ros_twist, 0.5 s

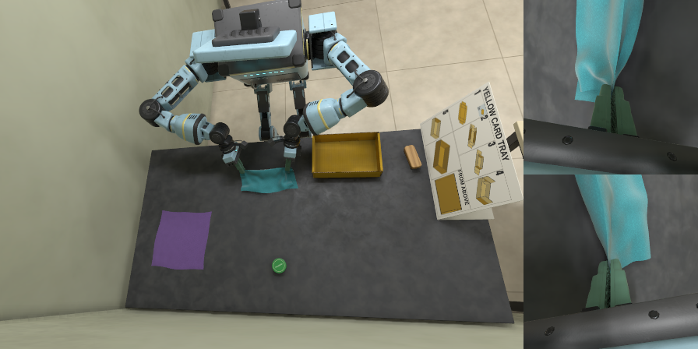R 515 -141 844, 48 25 -84, 87 0 49, 2. L 513 66 843, 49 -23 -84, -86 0 -50, 3. Base. Camera 1005 218 2036, -36 -20 -91, -2 98 -21

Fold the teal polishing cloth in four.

right_twist: {linear: {x: -0.059, y: 0.000, z: -0.030}, angular: {x: 0.01, y: -0.33, z: 0.00}}
right_gripper: {position: 0.003}
left_twist: {linear: {x: -0.056, y: 0.000, z: -0.030}, angular: {x: 0.00, y: -0.32, z: 0.00}}
left_gripper: {position: 0.002}
cmd_vel: {linear: {x: 0.000, y: 0.000}, angular: {z: 0.000}}
